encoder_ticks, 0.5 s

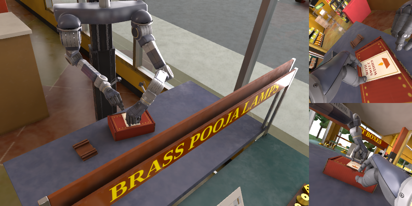R joints 8 -39 -34 110 45 14 -51, 369 -7 73, 67 28 -68, 72 -3 69, 5, tips 15 32 125, 15 62 126, 7 43 74, -10 40 66, -22 39 59. L joints 18 49 -52 73 65 -79 -48, 518 11 81, 0 0 -100, -15 99 0, 21, tips 14 -21 125, 15 -71 126, 6 -44 74, -10 -41 66, -21 -39 60. Torso joints 586. Base. Camera 1448 -331 963, -72 35 -60, 39 92 7
2143,1602,1660,3297,2555,2205,1471,5,15,32,125,15,62,126,7,43,74,-10,40,66,-22,39,59,2251,2600,1460,2874,2785,1148,1501,21,14,-21,125,15,-71,126,6,-44,74,-10,-41,66,-21,-39,60,586,0,0,2048

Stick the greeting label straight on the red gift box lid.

2259,1592,1654,3283,2563,2087,1429,5,15,33,124,15,61,126,7,43,75,-10,40,65,-22,40,59,2256,2587,1456,2876,2780,1152,1495,20,14,-23,125,14,-72,126,6,-44,74,-10,-41,66,-21,-39,60,585,0,0,2048
